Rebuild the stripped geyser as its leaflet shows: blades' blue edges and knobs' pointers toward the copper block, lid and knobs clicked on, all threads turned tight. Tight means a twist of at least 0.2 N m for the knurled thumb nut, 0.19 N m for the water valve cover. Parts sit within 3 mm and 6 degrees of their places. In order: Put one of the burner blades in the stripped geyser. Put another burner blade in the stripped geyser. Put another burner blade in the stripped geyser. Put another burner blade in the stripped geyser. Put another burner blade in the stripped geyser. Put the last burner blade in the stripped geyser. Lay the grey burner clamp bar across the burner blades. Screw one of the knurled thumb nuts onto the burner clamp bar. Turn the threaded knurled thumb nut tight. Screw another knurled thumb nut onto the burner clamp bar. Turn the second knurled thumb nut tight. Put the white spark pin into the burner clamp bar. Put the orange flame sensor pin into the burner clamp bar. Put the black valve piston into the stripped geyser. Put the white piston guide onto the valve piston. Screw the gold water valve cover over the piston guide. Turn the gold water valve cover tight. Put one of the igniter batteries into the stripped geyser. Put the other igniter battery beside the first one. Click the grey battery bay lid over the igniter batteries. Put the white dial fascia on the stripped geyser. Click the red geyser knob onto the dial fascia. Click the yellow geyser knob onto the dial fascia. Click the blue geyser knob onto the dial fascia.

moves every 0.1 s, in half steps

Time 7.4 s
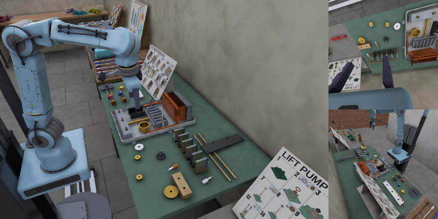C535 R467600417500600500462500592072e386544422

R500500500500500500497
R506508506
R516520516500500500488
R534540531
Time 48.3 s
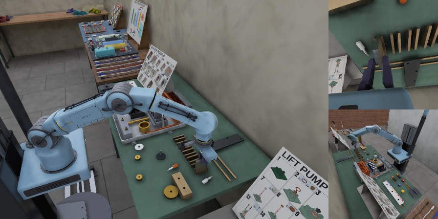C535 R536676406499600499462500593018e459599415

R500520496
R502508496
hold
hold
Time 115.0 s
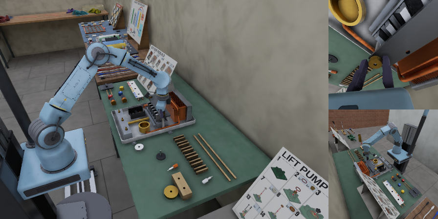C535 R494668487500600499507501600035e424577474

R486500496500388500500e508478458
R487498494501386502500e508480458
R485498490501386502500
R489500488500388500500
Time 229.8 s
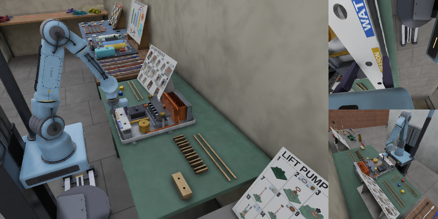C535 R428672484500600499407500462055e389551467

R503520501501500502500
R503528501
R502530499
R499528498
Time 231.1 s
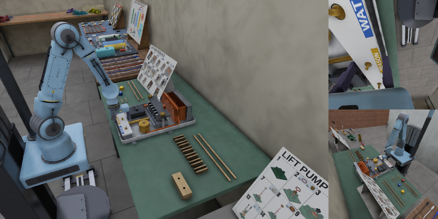C535 R428680484499600499407499462062e396555472

R494468510500498500500
R480468550500492500500
R464480590500486500495
R451488613500482500500e455506546
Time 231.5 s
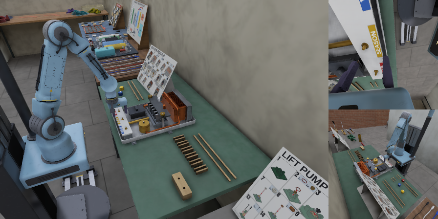C535 R423674494499600500410499457057e388553473

R449488617500482500497e457512550
R450490618500482500500e463516549
R452496617500482500497e470520552
R450502618500480500500e473526557
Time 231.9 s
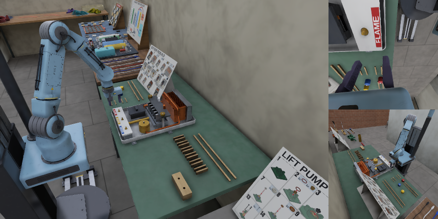C535 R413672520500600499416499445050e380556484

R452506617500480500497e475530558
R452508617500482500500e477536561
R452512615500482500500e477540561
R456514608503484501500e480542558
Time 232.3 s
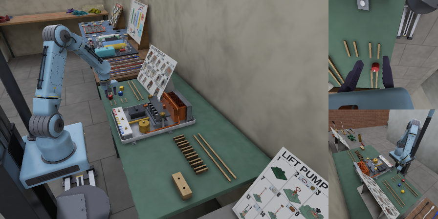C535 R403674545500600498425499434047e375564498

R462514595502484499497
R470512572500488500500
R479514551500492500500
R490516527
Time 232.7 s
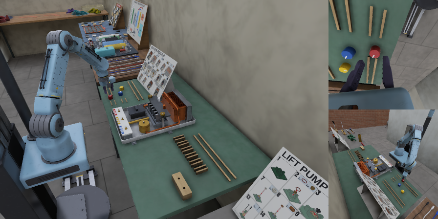C535 R396677562501600498432499427044e372572507

R496516509
R501510502
R502506499
hold
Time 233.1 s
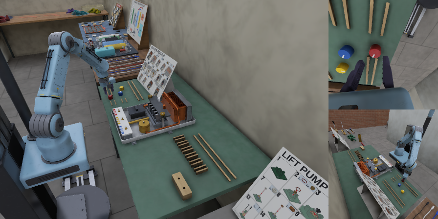C535 R396680563501600499432500427044e372573509

hold
hold
R500512500500498500500
R502524499
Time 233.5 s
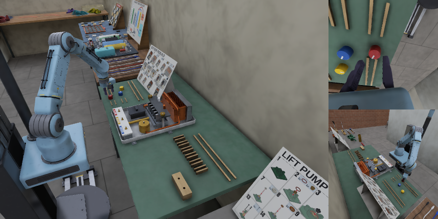C535 R396681563501600499433500426044e372574509

R503536501503498501500
R504538502503498501500
R504534502
R504526502500500500460
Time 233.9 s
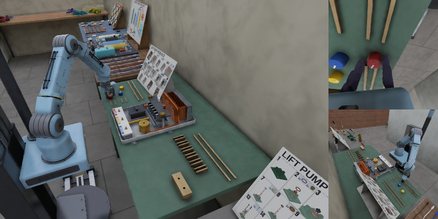C535 R397689564500600500433500425044e374578513

R504514502500500500460
R502504503500500500460
R502500503500500500467
hold
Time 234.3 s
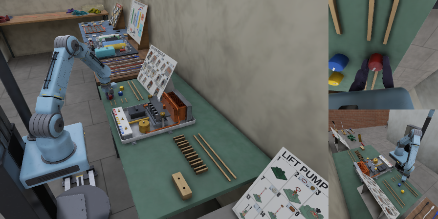C535 R397690564500600500433500426030e375579514

R500500500
hold
hold
hold
R505484493500504500500
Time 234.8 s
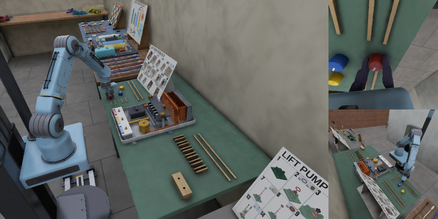C535 R397690564500600500433500425030e375579514

R511466480500514500500
R527454446500534500500e492456461
R542448416500554500500
R551446400500566500500
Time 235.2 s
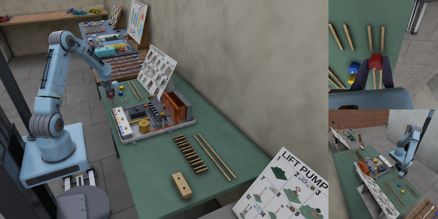C535 R402681553500600500417500444030e374570505

R556448392500570500500
R556456388500572500500
R556464385500574500500
R555474390498570501500e505470451
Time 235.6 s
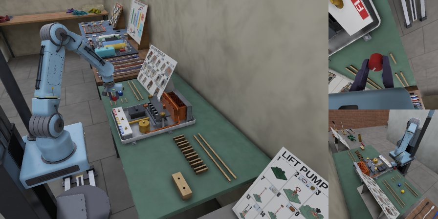C535 R414671529501600501400501495030e375559490

R551480400498566501500e505478460
R540488420500552500500e508484470
R532494438500538500500
R518506467498522501500
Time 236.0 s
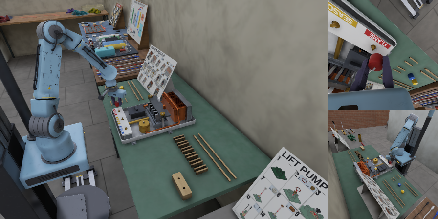C535 R423668511500600501406500534030e377555483

R506514487
R501512497
R500506500
hold
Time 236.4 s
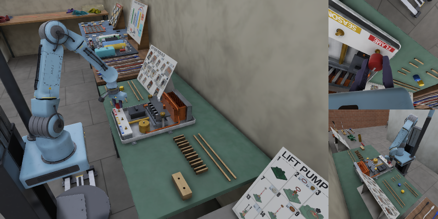C535 R423670509500600500407500538030e378556485

R500502500
hold
hold
hold
R500510500500504500500
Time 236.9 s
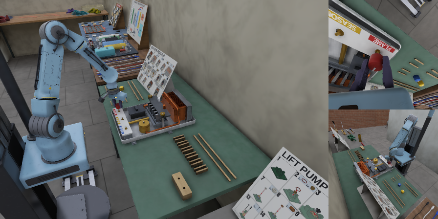C535 R424671509500600500408500538030e378556485

R499520498499506498500
R499524498
R500522500
R502520499
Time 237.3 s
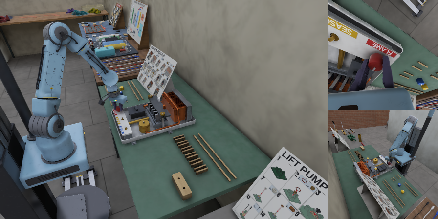C535 R423676509501600500408501540030e380558488

R500518500
R500516500
R500518500
R500520500
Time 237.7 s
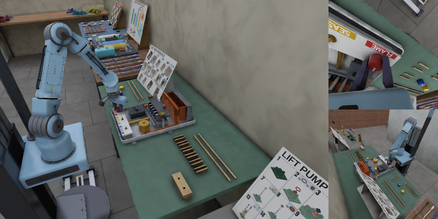C535 R423677509502600500408501540030e381559489

hold
hold
R500508500
R500498500
R500496500
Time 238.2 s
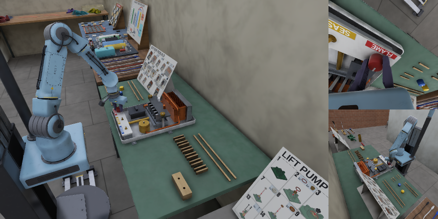C535 R423677509501600500408501540030e381559488

hold
hold
R497496502501500502510
R495492503501500502509
R495476503
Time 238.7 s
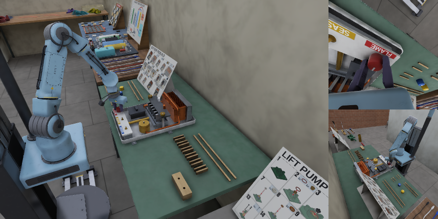C535 R423676509501600500409500540038e381558488

R497462511500498500500
R491458549500488500500
R484466590498476501500e469510522
R480482618498468501500e476524546
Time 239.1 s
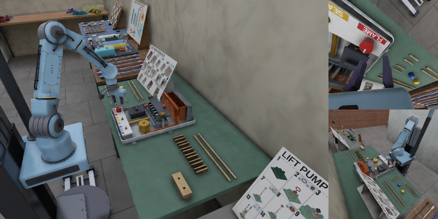C535 R421668520500600500405500532039e375558488

R477496626500466500500e486534556
R478504630500464500503
R478508630500464500500
R478512630500464500500
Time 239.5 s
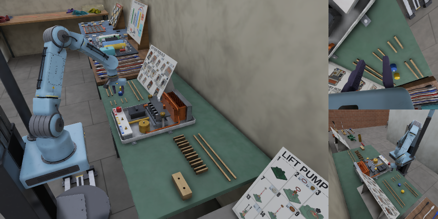C535 R417668548501600499400501505042e373566501

R478518627502466499500
R480522631503466501500e503572570
R481526628501466502500
R481526619500468500500
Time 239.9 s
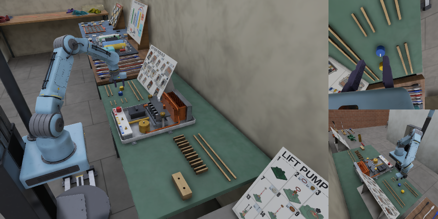C535 R412672576501600499402500479042e374582516

R484526606502470499500
R488522585502476499500
R492520562500484500500
R496518534500492500500
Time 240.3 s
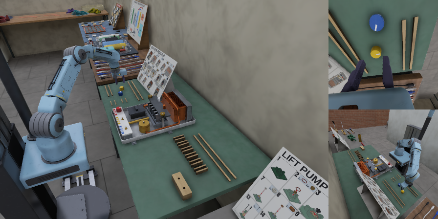C535 R409677595501600499408501462042e377598526

R501520513
R502514503503498501500
hold
R500500500
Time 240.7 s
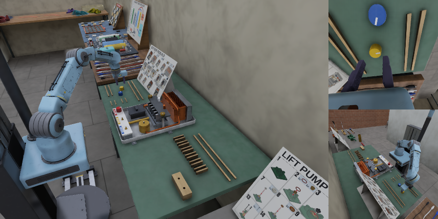C535 R410680597501600500408501460042e378601527

R500502500
hold
hold
hold
R501510497500502500500
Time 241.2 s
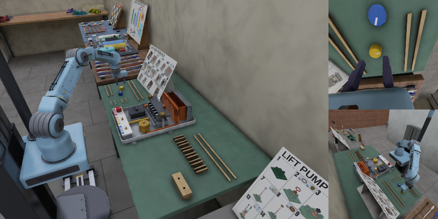C535 R410680597501600500408501460042e378601527

R501524497
R502536499
R504538500
R504534500
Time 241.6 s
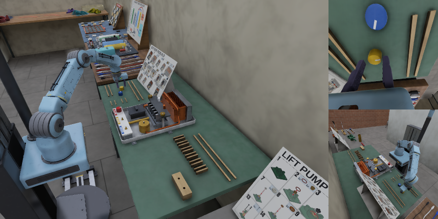C535 R410685597501600500408501461042e379604528

R504526502500500500460
R504514502500500500460
R504504502500500500460
R503500501
